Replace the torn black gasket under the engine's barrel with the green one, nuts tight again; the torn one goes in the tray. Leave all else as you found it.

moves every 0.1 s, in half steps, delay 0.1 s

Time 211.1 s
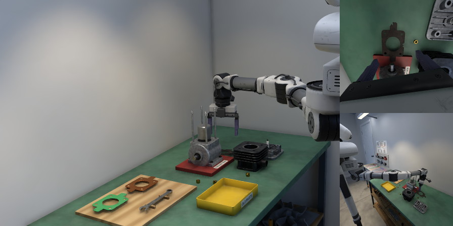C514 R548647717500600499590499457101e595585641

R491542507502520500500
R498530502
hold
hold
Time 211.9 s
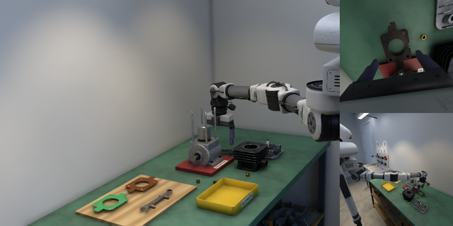C514 R546657718500600500583500445101e593590641

R497546490500498500500
R498540494
R500530498
R500518500
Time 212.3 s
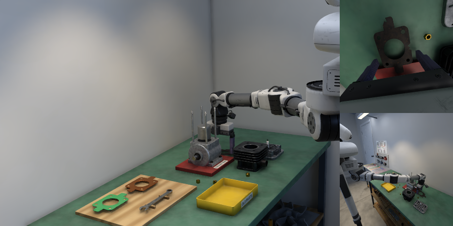C514 R546666716501600500584500445101e594594641

R500510500
hold
R500502500
R500500500500500500480
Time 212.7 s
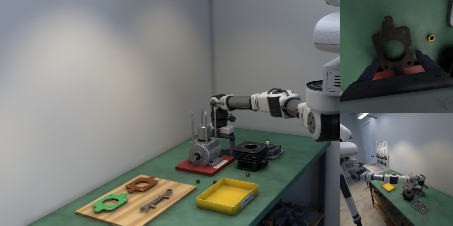C514 R546668716501600500584500445101e594595641

hold
R500500500
hold
hold
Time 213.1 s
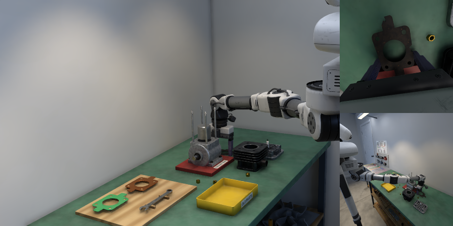C514 R546668716500600500584500445086e594595641

hold
R500500500500500500493
R500500500500500500504
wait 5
R502490500
R508480499
R526474496
R539468491
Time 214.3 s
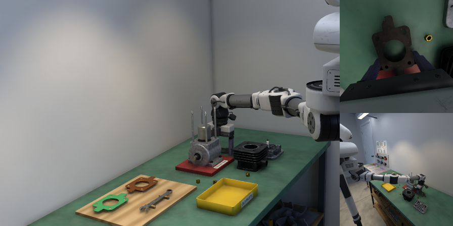C514 R548664716501600501584500445086e598593641

R539450487
R531432487498500500500
R525418488
R525414484
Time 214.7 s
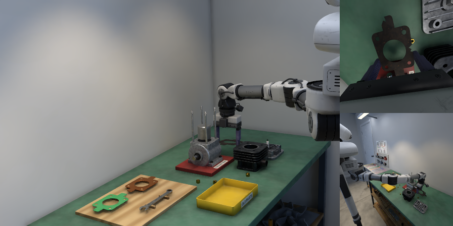C514 R555651713500600500584500445086e610585642

R543430462e577460489
R563452436e609468483
R573470418498494500500e624474471
R567478410498484500500
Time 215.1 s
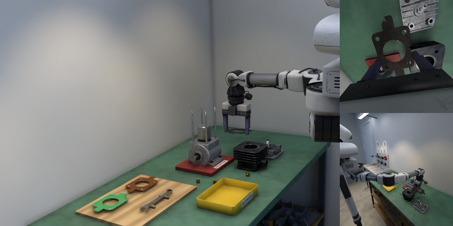C514 R566639702500600501585500447086e631577638

R542488404500460498500
R512492401500436498500
R485498399500414500500
R471500398500402500500
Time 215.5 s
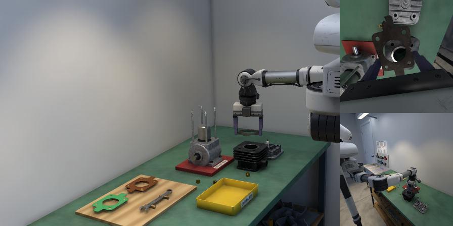C514 R571637681501600502599500486086e646573632

R463502397502396500500
R461502397502394502500
R463502397500394502500
R463500397500394502500
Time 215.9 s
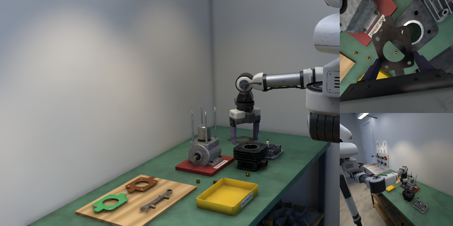C514 R563637660498600503581499559086e650574630

R463500397500396502500
R463502397500396502500
R463508397498396502500e483526513
R465516399498396502500
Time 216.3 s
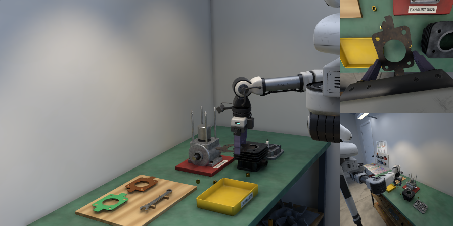C514 R555638638496600501517500599086e648577632

R466526405498396504500
R468538408498396504500
R469548414498398502500
R473552422498404502500
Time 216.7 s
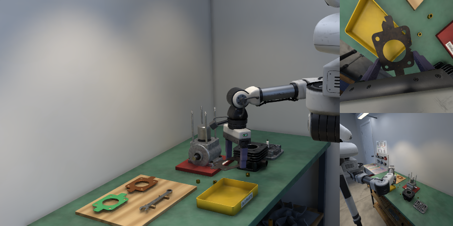C514 R548645618495600496444500583086e640583636

R481544439498426502500
R487528461498452502500
R494512480498476500500
R498504494
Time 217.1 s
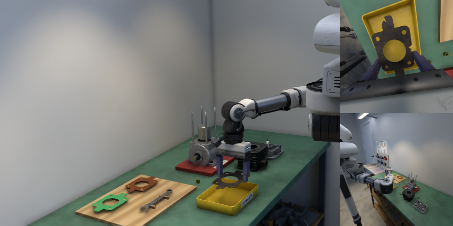C514 R545652609496600493416501555086e633587638

hold
hold
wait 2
R496516504
R491534507502498500500
